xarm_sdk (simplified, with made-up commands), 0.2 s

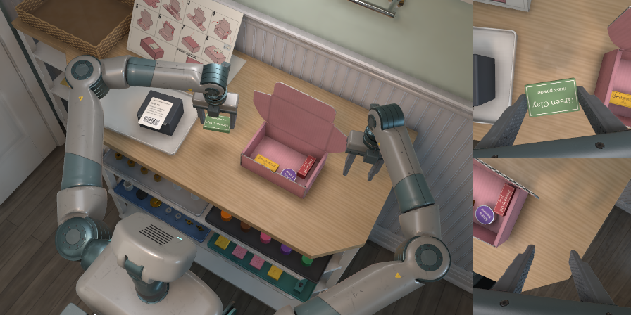R 673 -237 1022, -2 2 -100, 34 -94 -2, 60. L 620 216 988, 16 8 -98, 38 -93 -1, 84. Base. Camera -110 -291 2224, 45 27 -85, 54 -84 2
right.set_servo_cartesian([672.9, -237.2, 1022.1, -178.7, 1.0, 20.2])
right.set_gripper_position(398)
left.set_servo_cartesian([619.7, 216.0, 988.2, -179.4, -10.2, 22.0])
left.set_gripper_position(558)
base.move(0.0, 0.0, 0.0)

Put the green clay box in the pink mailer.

right.set_servo_cartesian([672.8, -237.3, 1022.0, -178.7, 1.0, 20.2])
left.set_servo_cartesian([639.0, 135.1, 987.7, -180.1, -10.2, 12.4])
left.set_gripper_position(519)
base.move(-0.1, -0.1, 0.0)
